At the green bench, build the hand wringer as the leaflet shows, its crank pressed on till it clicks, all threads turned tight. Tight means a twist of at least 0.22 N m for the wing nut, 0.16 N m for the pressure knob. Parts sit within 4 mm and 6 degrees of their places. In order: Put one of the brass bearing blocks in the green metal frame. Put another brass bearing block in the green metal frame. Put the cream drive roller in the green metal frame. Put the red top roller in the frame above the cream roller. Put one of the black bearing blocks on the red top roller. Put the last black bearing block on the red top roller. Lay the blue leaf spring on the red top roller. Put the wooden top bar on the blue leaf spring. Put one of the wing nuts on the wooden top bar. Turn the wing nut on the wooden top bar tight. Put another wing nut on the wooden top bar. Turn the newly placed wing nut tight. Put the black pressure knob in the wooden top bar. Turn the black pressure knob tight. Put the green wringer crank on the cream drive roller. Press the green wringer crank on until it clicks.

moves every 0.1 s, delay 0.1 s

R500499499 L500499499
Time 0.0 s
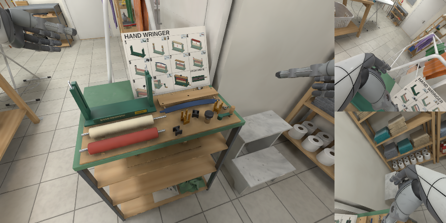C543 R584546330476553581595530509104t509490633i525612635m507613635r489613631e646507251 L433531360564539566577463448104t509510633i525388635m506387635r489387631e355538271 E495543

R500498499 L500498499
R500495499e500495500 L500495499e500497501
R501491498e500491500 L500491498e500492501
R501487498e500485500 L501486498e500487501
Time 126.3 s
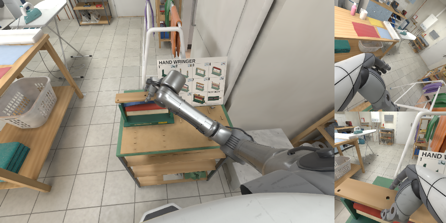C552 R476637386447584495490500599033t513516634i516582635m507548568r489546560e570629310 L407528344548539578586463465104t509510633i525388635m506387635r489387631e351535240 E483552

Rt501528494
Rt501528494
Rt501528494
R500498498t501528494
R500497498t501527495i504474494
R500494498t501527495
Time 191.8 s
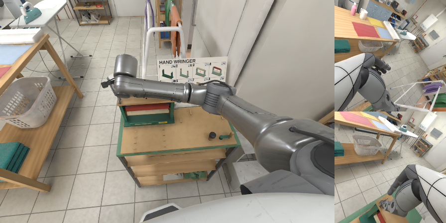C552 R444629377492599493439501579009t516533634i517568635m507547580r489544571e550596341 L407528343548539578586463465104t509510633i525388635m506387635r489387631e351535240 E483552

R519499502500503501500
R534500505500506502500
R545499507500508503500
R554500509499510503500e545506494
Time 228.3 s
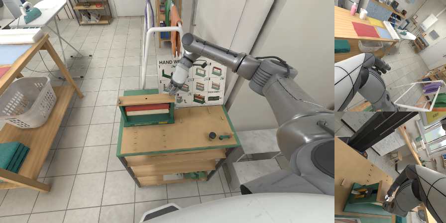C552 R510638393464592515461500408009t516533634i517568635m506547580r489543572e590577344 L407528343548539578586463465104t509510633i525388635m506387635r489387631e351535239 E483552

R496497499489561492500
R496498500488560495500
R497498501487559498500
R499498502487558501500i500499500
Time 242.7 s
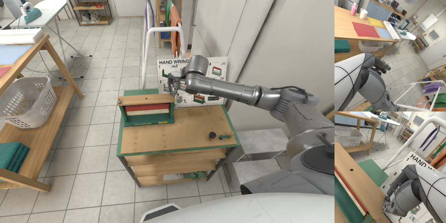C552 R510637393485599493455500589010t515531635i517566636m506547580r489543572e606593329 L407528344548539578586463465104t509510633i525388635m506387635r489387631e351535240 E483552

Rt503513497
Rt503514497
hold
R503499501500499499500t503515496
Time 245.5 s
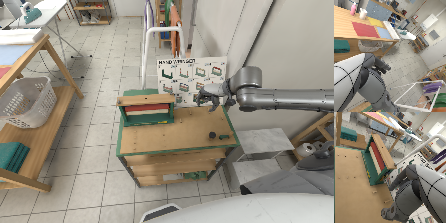C551 R548634362498600498424499565030t513519634i517583635m506547580r489543572e642562301 L407528344548539578586463465104t509510633i525388635m506387635r489387631e350535240 E483552

R524547479501496499500
R522546480501496499500
R521543481501496499500
R516532486501497499500
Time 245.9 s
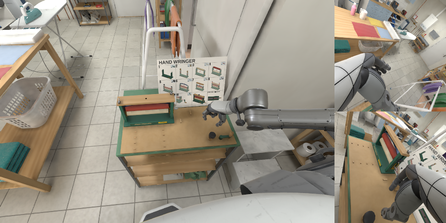C552 R559655352499600499419499559030t513519634i517583635m506547580r489543572e646568291 L407528344548539578586463465104t509510633i525388635m506387635r489387631e350535240 E483552

R510521490
R505510495500499499500
hold
R500499499
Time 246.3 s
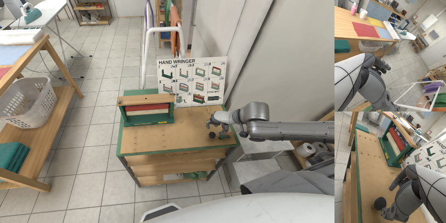C551 R563663349500600500418500557030t513519634i517583635m506547580r489543572e646571289 L407528344548539578586463465104t509510633i525388635m506387635r489387631e350535240 E483552

hold
hold
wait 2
R499499499
hold
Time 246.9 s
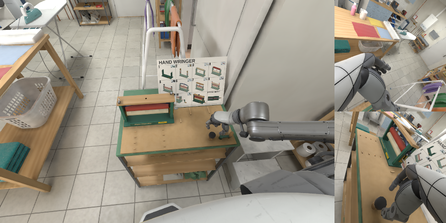C552 R563663349500600500418500557030t513519634i517583635m506547580r489543572e646571289 L407528344548539578586463465104t509510633i525388635m506387635r489387631e350535240 E483552

hold
hold
R501503499500501500500
R501508500500502500500
R502514500500503500500
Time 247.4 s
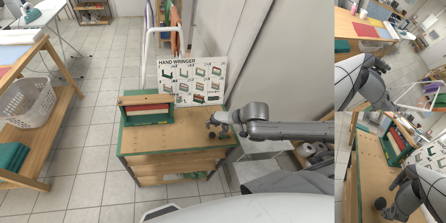C552 R563663349500600500418500557030t513519634i517583635m506547580r489543572e646571289 L407528344548539578586463465104t509510633i525388635m506387635r489387631e350535240 E483552

R502517500
R502518499501502500500
R500517499
R500512499
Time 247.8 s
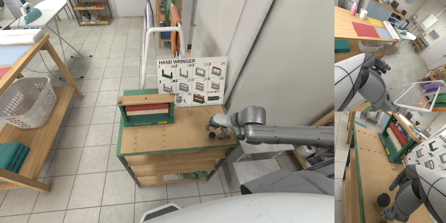C552 R564670349500600500420500560030t513519634i517583635m506547580r489543572e645578287 L407528344548539578586463465104t509510633i525388635m506387635r489387631e350535240 E483552

R500507499500500500500
R500503499
hold
hold
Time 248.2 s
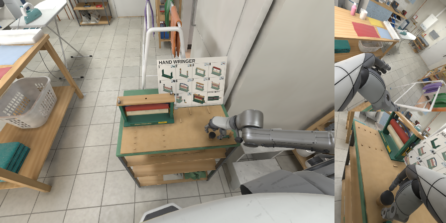C552 R564674349500600500420500560030t513519634i517583635m506547580r489543572e644581287 L407528344548539578586463465104t509510633i525388635m506387635r489387631e350535240 E483552

Rt501502500i500499500
Rt501506500i500496500
Rt502509500i500492500
Rt502510500i500490500
Rt501503500i500490500
Rt500499500i499500500
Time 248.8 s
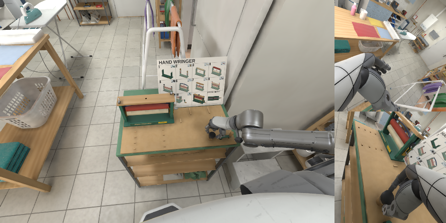C552 R564674349500600500420500560019t515527634i517577635m506547580r489543572e644581287 L407528344548539578586463465104t509510633i525388635m506387635r489387631e350535240 E483552

Rt500506498i500495498m500500499r500500498
Rt501514497i502489497m501500496r500500497
Rt501517496i502485496r500500497
Rt501515496m500500497r500500497
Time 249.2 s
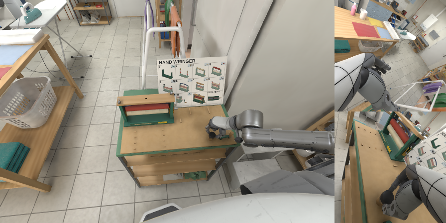C552 R564674349500600500420500560017t515528634i516575635m507547578r489544570e644581286 L407528344548539578586463465104t509510633i525388635m506387635r489387631e350535240 E483552

Rt501515496i502483496m500500497r500500497
Rt501515496m500500497r500500497
Rt501515496m500500497r500500497
Rt501515496m500500497r500501497
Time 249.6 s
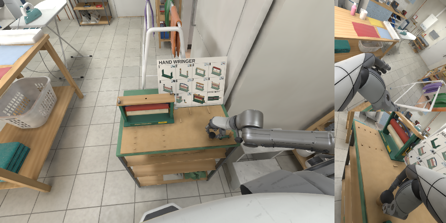C552 R564674349500600500420500560016t515529634i517575635m507547574r489544566e644581286 L407528344548539578586463465104t509510633i525388635m506387635r489387631e350535240 E483552

R500495499t501515496m500500497r500501497
R500489499t501515496m500500497r500501497
R498478499500499500500t501515496m500501497
R494469499500497500500t501515496r500501498
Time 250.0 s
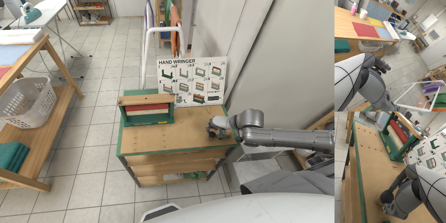C552 R564672349500600500420500560016t515529634i517575635m507547570r489545563e645580287 L407528344548539578586463465104t509510633i525388635m506387635r489387631e350535240 E483552

R486466498500493500500t501515496
R477469497500489500500t501515496r500502499
R468473497500484500500t501515496
R462477497500481500500t501515496
